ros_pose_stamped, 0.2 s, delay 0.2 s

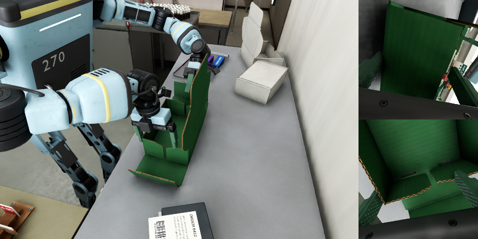R 503 -98 77, 14 3 -99, 99 2 15, 110. L 509 173 83, 9 -82 -56, 5 -56 83, 100. Base. Camera 756 -536 600, -29 70 -65, 92 38 1
right_pose: {position: {x: 0.5028, y: -0.0983, z: 0.0772}, orientation: {x: 0.697, y: 0.713, z: 0.060, w: 0.042}}
right_gripper: {position: 0.1100}
left_pose: {position: {x: 0.5094, y: 0.1727, z: 0.0830}, orientation: {x: 0.883, y: 0.041, z: 0.027, w: 0.468}}
left_gripper: {position: 0.0999}
base: {forward: 0.0000, left: 0.0000, turn_left: 0.000}

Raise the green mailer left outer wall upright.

right_pose: {position: {x: 0.5012, y: -0.0990, z: 0.0686}, orientation: {x: 0.698, y: 0.714, z: 0.049, w: 0.031}}
right_gripper: {position: 0.1091}
left_pose: {position: {x: 0.5114, y: 0.1555, z: 0.1060}, orientation: {x: 0.863, y: 0.042, z: 0.026, w: 0.503}}
left_gripper: {position: 0.0998}
base: {forward: -0.0001, left: 0.0000, turn_left: 0.000}
